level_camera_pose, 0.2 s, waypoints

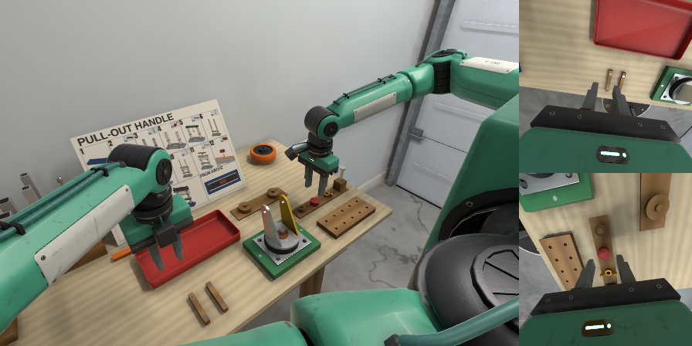R 154 529 671, 0 100 0, -61 1 79, 42. L -183 449 357, 0 100 0, 80 0 60, 28. Base. Camera 598, -1 58 82, 100 2 0
R539632418500600500439501579042 L454612339500600500580500560028 B500500500

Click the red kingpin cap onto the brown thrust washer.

R539635418500600500439500579042
